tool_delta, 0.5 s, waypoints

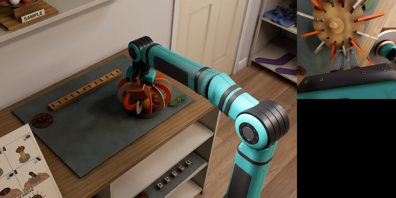R -2 1023 1212, -1 100 2, 96 2 -28, 18. Base. Camera 1176, 2 65 76, 100 -3 0

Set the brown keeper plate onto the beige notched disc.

R487480470 B500500500
